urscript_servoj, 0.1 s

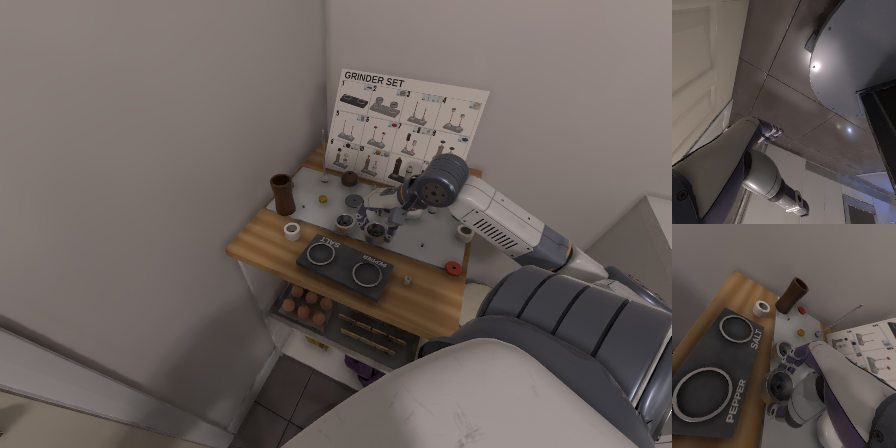R joints -23 54 27 130 57 -73 10, 405 -385 926, 0 0 -100, 98 18 0, 49, tips 15 13 124, 23 77 125, 6 77 125, -10 41 57, -22 42 52. L joints 20 33 -83 80 58 -92 70, 118 216 583, -98 2 -21, -19 -46 87, 96, tips 15 12 123, 21 -106 124, 4 -106 125, -13 -107 122, -28 -104 102. Torso joints 702. Base. Head -37 47. Camera 114 -48 1413, 55 -41 -73, -60 -80 0
servoj([-0.3950, 0.9503, 0.4653, 2.2745, 1.0032, -1.2814, 0.1728]) # right
rq_move(126) # right
set_thumb([0.015, 0.013, 0.124]) # right
set_index([0.023, 0.077, 0.125]) # right
set_middle([0.006, 0.077, 0.125]) # right
set_ring([-0.010, 0.041, 0.057]) # right
set_little([-0.022, 0.042, 0.052]) # right
servoj([0.3415, 0.5809, -1.4421, 1.4013, 1.0117, -1.6038, 1.2195]) # left
rq_move(0) # left
set_thumb([0.015, 0.012, 0.123]) # left
set_index([0.021, -0.106, 0.124]) # left
set_middle([0.004, -0.106, 0.125]) # left
set_ring([-0.013, -0.107, 0.122]) # left
set_little([-0.028, -0.104, 0.102]) # left
set_torso([0.702])
set_base([0.000, 0.000, 0.0000])
set_head([-0.6449, 0.8196])

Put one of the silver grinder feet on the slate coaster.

servoj([-0.4688, 0.9323, 0.4984, 2.3795, 1.0863, -1.2811, 0.0599]) # right
rq_move(164) # right
set_thumb([0.015, 0.031, 0.122]) # right
set_index([0.022, 0.068, 0.124]) # right
set_middle([0.006, 0.067, 0.123]) # right
set_ring([-0.010, 0.042, 0.057]) # right
set_little([-0.022, 0.041, 0.051]) # right
set_base([0.000, 0.000, 0.0002])
